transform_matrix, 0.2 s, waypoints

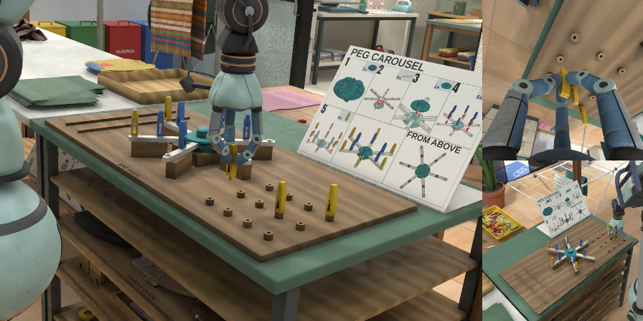R 349 -139 967, 1 0 -100, 100 3 1, 10, tips 0 -10 146, 13 7 146, -13 6 146. Base. Camera -295 -907 1302, 62 71 -32, 77 -63 8
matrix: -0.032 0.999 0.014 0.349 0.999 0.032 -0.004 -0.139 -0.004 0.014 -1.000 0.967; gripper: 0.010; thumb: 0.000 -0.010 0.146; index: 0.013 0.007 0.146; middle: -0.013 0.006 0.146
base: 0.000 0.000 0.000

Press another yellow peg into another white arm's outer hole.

matrix: -0.179 0.984 0.014 0.389 0.984 0.179 -0.002 -0.110 -0.004 0.013 -1.000 0.991; gripper: 0.000; thumb: 0.000 -0.004 0.142; index: 0.000 0.001 0.140; middle: 0.001 0.002 0.139
